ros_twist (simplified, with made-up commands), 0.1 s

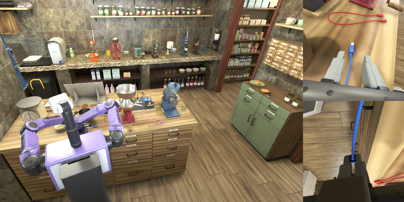R 422 -95 41, -3 -41 -91, 100 -7 0, 11. L 595 -95 72, 1 -84 -55, -100 -2 2, 38. Base. Camera -806 -64 1128, 75 -39 -53, -45 -89 1

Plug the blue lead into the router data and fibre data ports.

right_twist: {linear: {x: 0.000, y: 0.000, z: 0.000}, angular: {x: 0.00, y: 0.00, z: 0.00}}
right_gripper: {position: 0.000}
left_twist: {linear: {x: 0.001, y: -0.032, z: -0.036}, angular: {x: 0.00, y: 0.00, z: 0.00}}
left_gripper: {position: 0.038}
cmd_vel: {linear: {x: 0.000, y: 0.000}, angular: {z: 0.00}}
